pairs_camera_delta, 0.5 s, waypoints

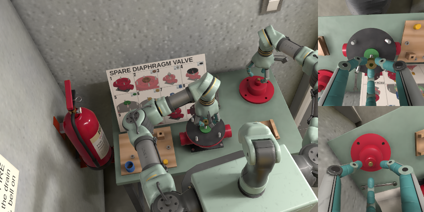R 460 -142 1496, 9 56 82, -69 63 -36, 49, tips 0 -32 146, 28 17 146, -28 16 146. L 193 63 1337, 10 56 82, -80 53 -27, 20, tips 0 19 146, 15 -9 146, -15 -9 146. Camera 1307, -10 -56 -82

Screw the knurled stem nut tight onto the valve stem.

R: position x=-1 y=+0 z=+0 rotation rx=+0.0 ry=+0.0 rz=-0.1 grip=+1 thumb thumb_x=+0 thumb_y=+0 thumb_z=+0 index index_x=+0 index_y=+0 index_z=+0 middle middle_x=+0 middle_y=+0 middle_z=+0 | L: position x=+1 y=+8 z=+12 grip=-14 thumb thumb_x=+0 thumb_y=-14 thumb_z=-6 index index_x=-15 index_y=+11 index_z=-9 middle middle_x=+14 middle_y=+11 middle_z=-8
